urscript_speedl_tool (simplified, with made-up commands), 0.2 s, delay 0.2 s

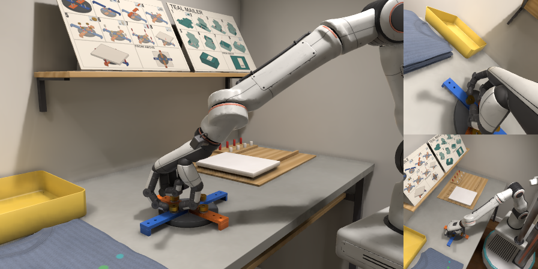R -68 333 778, 0 100 -1, -87 0 49, 5, tips 12 48 153, 37 84 156, 9 63 98, -14 59 88, -30 57 79. Base. Camera 358, 0 18 98, 100 0 0

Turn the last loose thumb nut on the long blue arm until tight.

speedl(in_tool([0.000, 0.000, 0.000, 0.00, 0.00, 0.00]), a=5)
rq_move(228)
set_thumb([0.043, -0.012, 0.001])
set_index([-0.039, 0.007, 0.001])
set_middle([0.000, 0.000, 0.000])
set_ring([0.000, 0.000, 0.000])
set_little([0.000, 0.000, 0.000])
set_base([0.000, 0.000, 0.00])
